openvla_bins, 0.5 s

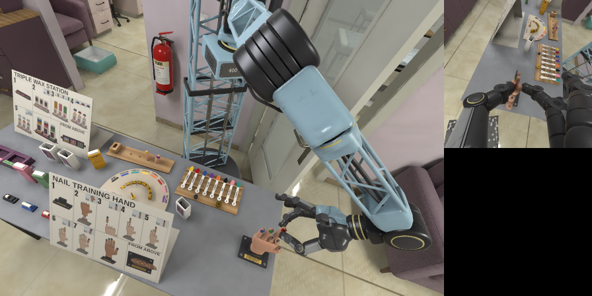R 195 250 626, -75 27 60, 17 -80 57, 9, tips 0 -17 175, 30 95 177, 0 15 177, -30 94 176. Base. Camera 884, 15 -64 -76

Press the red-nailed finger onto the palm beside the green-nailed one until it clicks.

123 132 129 128 128 128 0 128 128 128 128 128 128 128 128 128 128 128 128 128 128 128
